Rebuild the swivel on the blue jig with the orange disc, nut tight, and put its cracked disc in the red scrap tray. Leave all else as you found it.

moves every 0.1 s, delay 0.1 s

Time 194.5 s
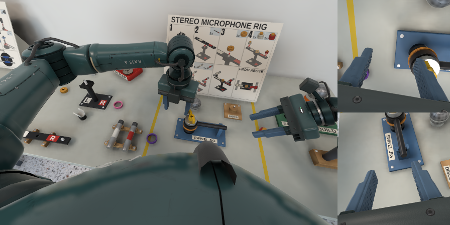C553 R564592309427567515520500598051e620578230 L509599331500600500596500473062e435549326 E513553

L523500488501481500500
L518500478501481499500
L510500470500481499500
L501500468500481500500
L492500470499481500500
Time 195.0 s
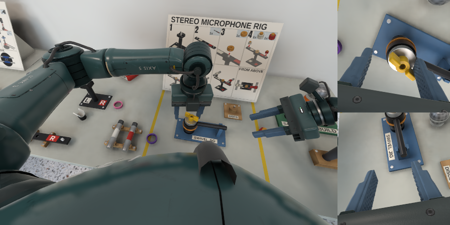C553 R564592309427567515520500598051e620578230 L516600320500600501600500508062e442552326 E513553

L484500477499480500500e487503498
L478500487500480500500
L477501498500481500500
L482501509499481500500
L490500517499480501500
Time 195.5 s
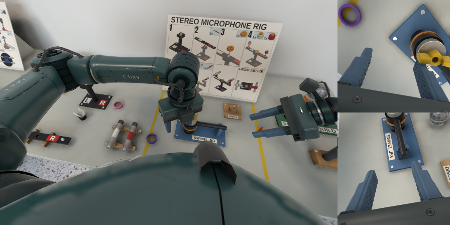C553 R564592309427567515520500598051e620578230 L507600315501600500590499543062e433554325 E513553

L500500521500480501500
L510501520500481500500
L520500515500481500500
L527500510501482500500
L529500502501487500500
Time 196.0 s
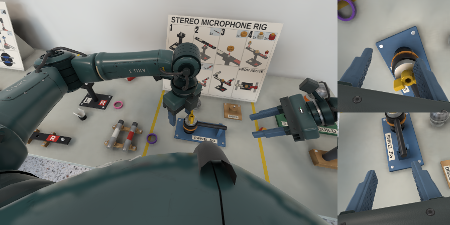C553 R564592309427567515520500598051e620578230 L513600324500600500570500572061e439554325 E513553

L524500497500492500500
L513500497
L504500499
hold
hold
L500500500500507500500
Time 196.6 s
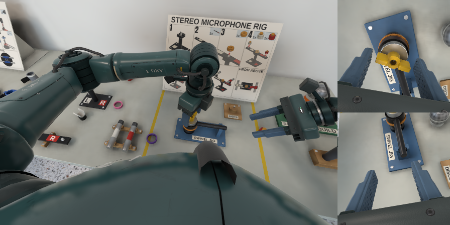C553 R564592309427567515520500598051e620578230 L520600323500600500565500576062e446555325 E513553

L499500501500512500460
L499499501500509500460
L500499500500504500460
L500500500500501500460
L501500500500500500490
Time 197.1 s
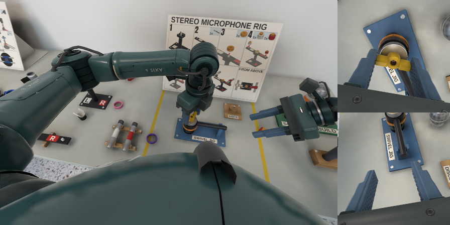C553 R564592309427567515520500598051e620578230 L520600323499600500573501568047e446554326 E513553

L501500500500500500490
L501500500500500499490
hold
L500500500500503500500
L501500500500519500500
L501500500500536500500
L500500500500545500500
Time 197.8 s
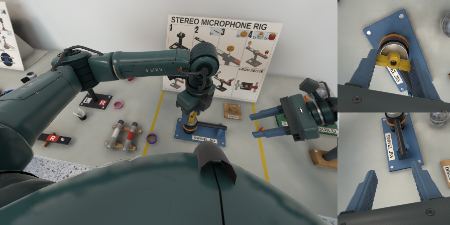C553 R564592309427567515520500598051e620578230 L520600323499600500585501553047e446553326 E513553

L500500500500547500500
L500500500500547500500
L500500500500547500500
L500500500500548500500
L499500500500545500500
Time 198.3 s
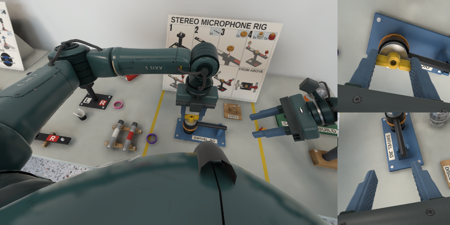C553 R564592309427567515520500598051e620578230 L520600323500600500596500472047e445550327 E513553

L499500500500530500500
hold
hold
hold
L500500500500500500500
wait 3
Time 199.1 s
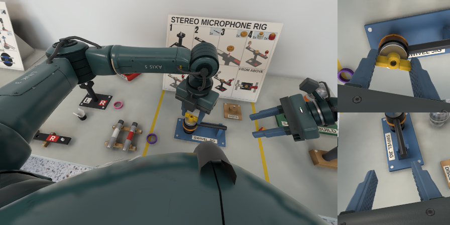C553 R564592309427567515520500598051e620578230 L520600323500600500582500443047e445549327 E513553

L500500500500500500521
hold
hold
hold
hold
hold
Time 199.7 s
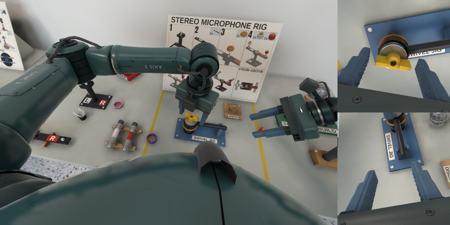C553 R564592309427567515520500598051e620578230 L520600323500600500582500443068e445549327 E513553

L499497500500501500500
L499488500500503500500
L498480501501504499500
L497474505504504496500
L496474508507505493504
L494480511509506491500
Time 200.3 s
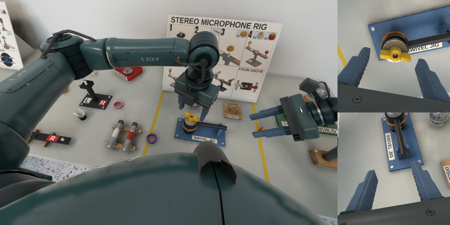C553 R564592309427567515520500598051e620578230 L519591324504600504579499439068e441544327 E513553

L494486512510507489500
L493488512511507489500
L493488512511507489504
L494487512511507489500
L494488512511507488500
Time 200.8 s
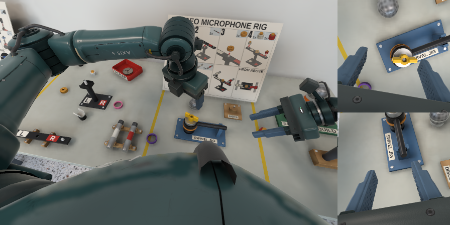C553 R564592309427566515520500598051e620578230 L516583331526594522570497429076e426543325 E513553

L494488511511507488500
L493487511511507489504
L494488511510507490500
L495490509509506491500
L496492507507504493500
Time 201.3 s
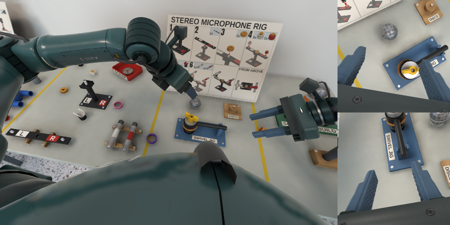C553 R564592309427567515520500598051e620578230 L512576337547581534560499420080e411545319 E513553

L497495504504503496500
L499498502
hold
hold
hold
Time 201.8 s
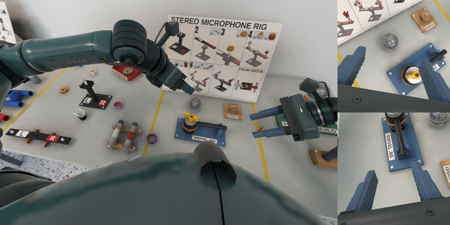C553 R564592309427567515520500598051e620578230 L511574338553577536557500418080e409545318 E513553

hold
hold
hold
hold
hold
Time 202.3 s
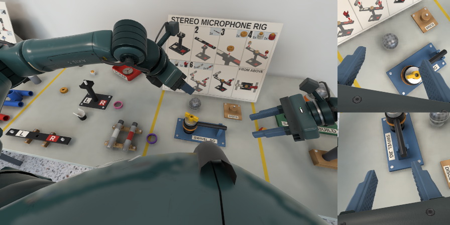C553 R564592309427567515520500598051e620578230 L511574338553577536557500418080e409545318 E513553

hold
hold
hold
hold
hold
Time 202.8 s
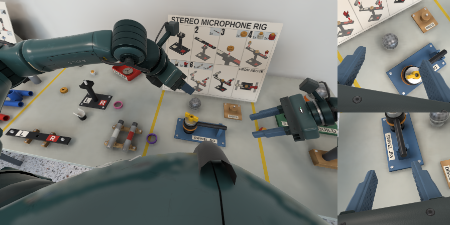C553 R564592309427567515520500598051e620578230 L511574338553577536557500418080e409545318 E513553

done
